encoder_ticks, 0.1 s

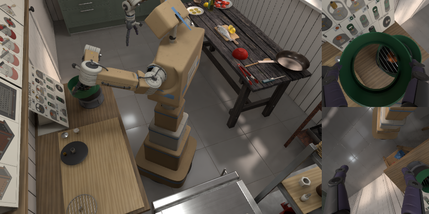R joints 133 18 -107 97 -84 39 75, 371 -174 1237, 0 0 -100, 0 100 0, 126, tips 0 -74 146, 0 74 147. L joints 118 36 -114 107 -70 -9 -105, 504 280 1146, 49 6 -87, 11 -99 0, 126, tips 0 86 139, 0 -86 139. Torso joints 628. Base. Camera -332 1029 2148, 24 -60 -77, -92 -39 2
3556,2251,835,3151,1098,2494,2905,126,0,-74,146,0,74,147,3393,2453,754,3260,1254,1941,858,126,0,86,139,0,-86,139,628,0,0,2048

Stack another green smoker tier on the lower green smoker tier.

3556,2252,836,3152,1098,2495,2906,126,0,-74,146,0,74,147,3362,2369,771,3173,1287,1954,810,126,0,54,149,0,-33,150,628,0,0,2048
